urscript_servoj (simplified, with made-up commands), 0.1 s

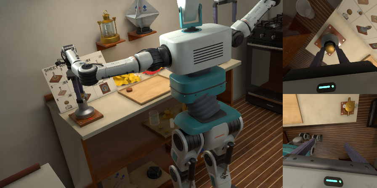R joints 7 120 23 104 -52 108 -155, 311 -402 1218, 0 0 -100, 0 -100 0, 128. L joints 50 91 -41 91 91 -99 62, 361 572 1004, 0 0 -100, 88 -47 0, 49. Torso joints 383. Base. Camera -1112 752 1648, 84 -31 -44, -40 -90 -13
right: servoj([0.1169, 2.0926, 0.4083, 1.8145, -0.9025, 1.8912, -2.7040])
right: rq_move(0)
left: servoj([0.8723, 1.5908, -0.7122, 1.5827, 1.5838, -1.7313, 1.0814])
left: rq_move(157)
set_torso([0.383])
set_base([0.000, 0.000, 0.0000])

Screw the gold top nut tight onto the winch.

left: servoj([0.8633, 1.5899, -0.7026, 1.5815, 1.5835, -1.7326, 1.5434])
set_base([0.000, 0.000, -0.0002])
